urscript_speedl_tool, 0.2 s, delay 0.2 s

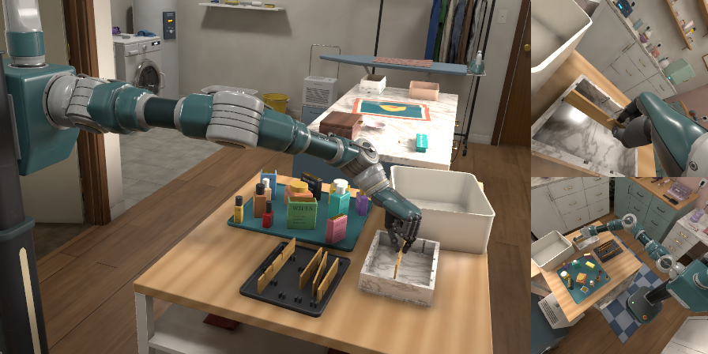R 328 545 980, 3 98 -21, 90 -12 -42, 0, tips 15 40 123, 17 54 125, 6 45 63, -10 43 55, -22 42 50. Base. Camera 618, 2 37 93, 100 -4 0

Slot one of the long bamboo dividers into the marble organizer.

speedl(in_tool([-0.002, -0.003, 0.007, 0.00, 0.00, 0.00]), a=5)
rq_move(255)
set_thumb([0.000, 0.000, 0.000])
set_index([0.000, 0.000, 0.000])
set_middle([0.000, 0.000, 0.000])
set_ring([0.000, 0.000, 0.000])
set_little([0.000, 0.000, 0.000])
set_base([0.000, 0.000, 0.00])
